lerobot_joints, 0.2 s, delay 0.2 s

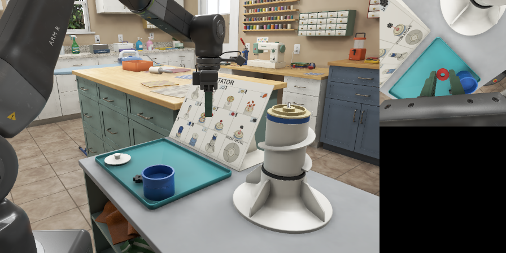R joints 33 44 66 0 69 60, 514 -376 217, 0 1 -100, -100 6 0, 26. Torso joints 453. Base. Camera -296 -319 437, 95 0 -31, -1 -100 -2
{"j1.pos": 33.4, "j2.pos": 44.4, "j3.pos": 66.1, "j4.pos": 0.4, "j5.pos": 69.5, "j6.pos": 60.1, "grip.pos": 24, "t1.pos": 452.7, "forward.pos": 0.0, "left.pos": 0.0, "turn_left.pos": 0.0}

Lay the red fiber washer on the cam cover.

{"j1.pos": 44.1, "j2.pos": 42.9, "j3.pos": 59.1, "j4.pos": 0.1, "j5.pos": 78.0, "j6.pos": 49.6, "grip.pos": 20, "t1.pos": 452.7, "forward.pos": 0.0, "left.pos": -0.1, "turn_left.pos": 0.0}
